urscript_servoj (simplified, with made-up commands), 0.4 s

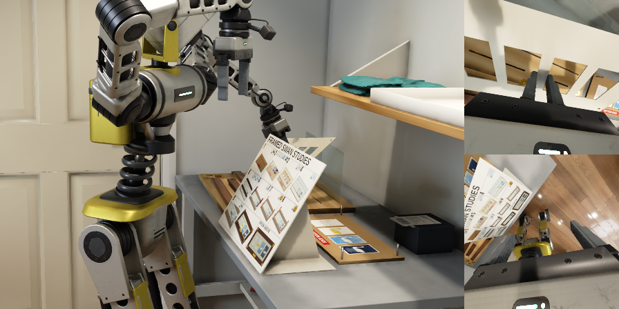R joints 147 43 -107 114 -44 97 -113, 303 -157 435, 0 0 -100, 0 -100 0, 110. L joints 54 127 -94 105 -67 27 10, 202 631 146, 43 16 -89, 66 -73 18, 19. Torso joints 451. Base. Camera 843 -1549 600, -35 91 -20, 93 37 3
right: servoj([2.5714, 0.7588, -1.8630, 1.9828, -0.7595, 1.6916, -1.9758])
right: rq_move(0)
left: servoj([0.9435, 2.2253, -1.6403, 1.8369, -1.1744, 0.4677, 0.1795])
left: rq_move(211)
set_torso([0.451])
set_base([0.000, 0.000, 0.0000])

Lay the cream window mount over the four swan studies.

right: servoj([2.5704, 0.7597, -1.8640, 1.9856, -0.7612, 1.6894, -1.9753])
left: servoj([0.9273, 2.1234, -1.5203, 1.6821, -1.0219, 0.8717, 0.1414])
left: rq_move(230)
set_torso([0.452])
set_base([0.000, 0.000, -0.0005])
